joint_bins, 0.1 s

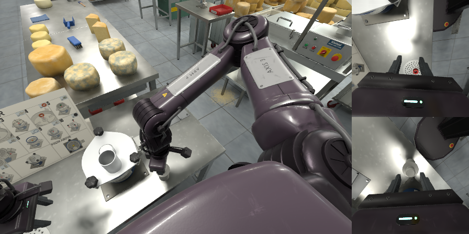R joints 98 34 -117 128 -68 -8 131, 324 -112 141, 0 0 -100, -76 64 0, 52. L joints 115 61 -129 126 -69 0 -131, 373 255 174, 0 -1 -100, -98 22 0, 47. Torso joints 784. Base. Camera 120 -38 708, 51 -34 -79, -55 -84 0

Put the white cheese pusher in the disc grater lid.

128 127 128 127 127 129 128 120 123 139 128 123 128 123 113 108 127 128 128 128
